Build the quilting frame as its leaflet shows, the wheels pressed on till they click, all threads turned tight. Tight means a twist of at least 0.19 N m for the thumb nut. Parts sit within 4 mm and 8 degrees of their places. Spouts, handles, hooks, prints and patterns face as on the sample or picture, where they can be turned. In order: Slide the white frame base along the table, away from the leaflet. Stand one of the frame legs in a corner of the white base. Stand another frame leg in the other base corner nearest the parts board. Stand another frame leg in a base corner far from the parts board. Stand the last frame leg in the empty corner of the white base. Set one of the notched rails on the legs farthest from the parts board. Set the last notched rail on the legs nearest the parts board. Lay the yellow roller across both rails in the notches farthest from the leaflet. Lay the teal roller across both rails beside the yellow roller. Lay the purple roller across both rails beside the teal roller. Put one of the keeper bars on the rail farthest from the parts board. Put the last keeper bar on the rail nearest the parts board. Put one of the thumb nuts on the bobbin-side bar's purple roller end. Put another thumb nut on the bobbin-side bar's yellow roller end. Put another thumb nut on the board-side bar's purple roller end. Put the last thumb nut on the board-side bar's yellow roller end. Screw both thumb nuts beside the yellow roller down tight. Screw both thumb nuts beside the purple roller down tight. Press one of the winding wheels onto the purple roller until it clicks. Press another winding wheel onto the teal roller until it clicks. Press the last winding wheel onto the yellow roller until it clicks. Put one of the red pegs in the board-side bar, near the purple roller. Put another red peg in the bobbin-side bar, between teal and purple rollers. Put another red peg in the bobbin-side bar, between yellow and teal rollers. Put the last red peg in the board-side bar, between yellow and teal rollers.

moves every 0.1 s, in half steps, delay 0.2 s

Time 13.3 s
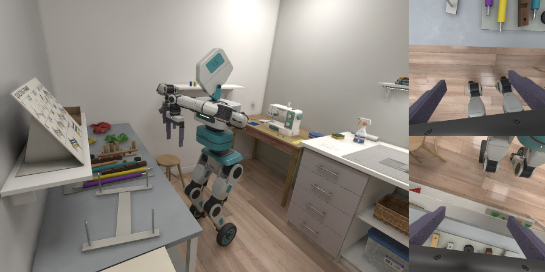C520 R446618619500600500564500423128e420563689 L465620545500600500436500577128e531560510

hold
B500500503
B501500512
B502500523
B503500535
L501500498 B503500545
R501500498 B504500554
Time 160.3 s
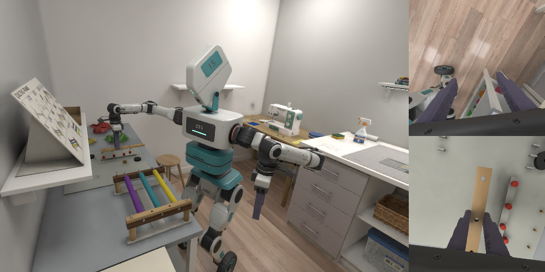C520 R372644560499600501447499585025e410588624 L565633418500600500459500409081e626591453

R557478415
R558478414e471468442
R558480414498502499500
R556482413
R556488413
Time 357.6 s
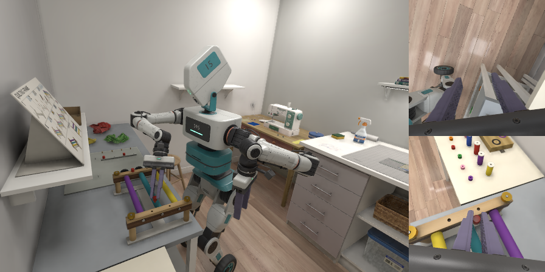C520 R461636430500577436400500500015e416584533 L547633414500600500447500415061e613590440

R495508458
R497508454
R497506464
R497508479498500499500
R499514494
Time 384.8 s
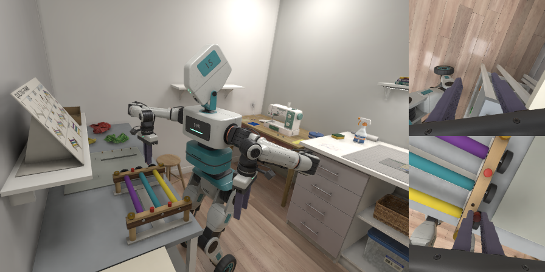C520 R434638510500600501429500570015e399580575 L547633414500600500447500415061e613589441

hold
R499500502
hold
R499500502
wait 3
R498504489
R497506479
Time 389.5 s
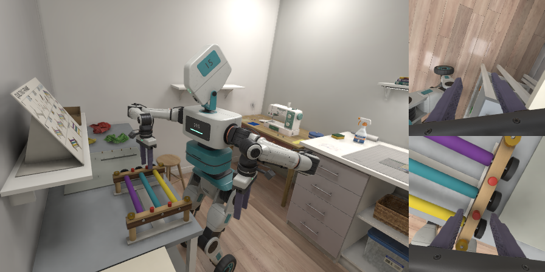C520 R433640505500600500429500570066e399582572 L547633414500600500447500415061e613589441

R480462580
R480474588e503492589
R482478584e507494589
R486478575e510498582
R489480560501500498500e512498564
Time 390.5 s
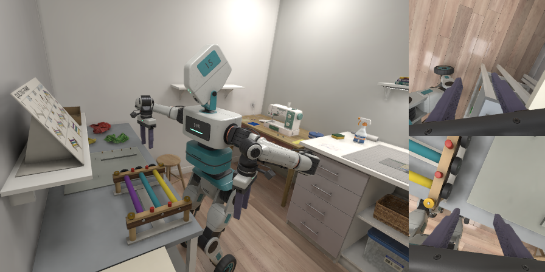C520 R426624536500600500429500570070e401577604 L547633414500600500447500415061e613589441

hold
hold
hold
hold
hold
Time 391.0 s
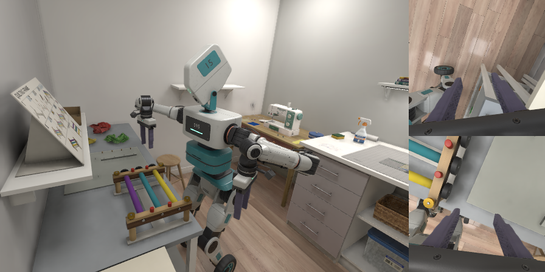C520 R426624536500600500429500570070e401577604 L547633414500600500447500415061e613589441

hold
hold
hold
hold
hold
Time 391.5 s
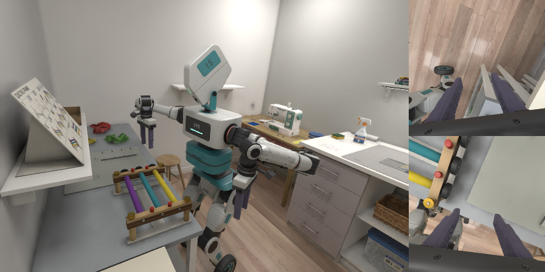C520 R426624536500600500429500570070e401577604 L547633414500600500447500415061e613589441

done
